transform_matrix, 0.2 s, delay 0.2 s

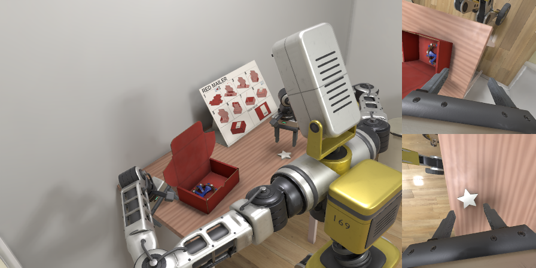R 404 -243 73, 1 0 -100, 94 35 1, 64. L 361 361 120, 11 -39 -92, -27 88 -40, 89. Base. Camera -343 607 843, 73 -43 -53, -57 -81 -12
right matrix: -0.346 0.938 0.005 0.404 0.938 0.346 0.003 -0.243 0.001 0.006 -1.000 0.073; gripper: 0.064
left matrix: -0.958 -0.265 0.113 0.361 -0.288 0.876 -0.387 0.361 0.003 -0.403 -0.915 0.120; gripper: 0.089
base: 0.000 0.000 0.000

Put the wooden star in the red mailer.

right matrix: -0.345 0.938 0.005 0.404 0.939 0.345 0.000 -0.243 -0.002 0.005 -1.000 0.056
